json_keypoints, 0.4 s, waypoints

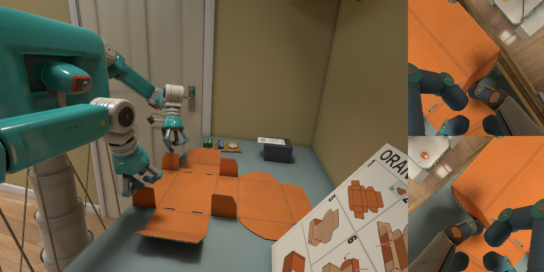R 365 -84 80, 6 34 -94, 100 1 7, 4, tips 0 2 122, 20 0 91, 0 20 91, -20 0 91. L 362 172 80, 6 -34 -94, -100 -1 -6, 3, tips 0 -2 122, 19 0 91, 0 -19 91, -19 0 91. Base. Camera 605 -529 373, -16 94 -30, 98 18 2
{"right": {"points": [357.4, -124.9, 192.7, 352.5, -84.6, 79.1, 376.8, -84.3, 80.7], "thumb": [0.0, 1.8, 121.7], "index": [19.6, 0.0, 90.9], "middle": [0.0, 19.5, 91.1], "ring": [-19.6, 0.0, 90.9]}, "left": {"points": [354.5, 213.3, 192.3, 350.1, 171.7, 79.2, 373.4, 172.0, 80.6], "thumb": [0.0, -2.4, 121.8], "index": [19.2, 0.0, 91.3], "middle": [0.0, -19.1, 91.1], "ring": [-19.0, 0.0, 91.2]}, "base": [0.0, 0.0, 0.000]}

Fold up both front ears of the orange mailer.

{"right": {"points": [361.4, -101.3, 174.8, 351.8, -43.5, 68.9, 382.9, -43.1, 70.9], "thumb": [0.0, -5.4, 125.9], "index": [19.2, 0.0, 91.3], "middle": [0.0, 19.8, 90.5], "ring": [-19.2, 0.0, 91.3]}, "left": {"points": [352.9, 189.6, 164.2, 343.3, 130.5, 59.1, 374.8, 131.0, 60.7], "thumb": [0.0, 5.5, 125.7], "index": [19.1, 0.0, 92.1], "middle": [0.0, -19.2, 91.0], "ring": [-19.1, 0.0, 91.1]}}
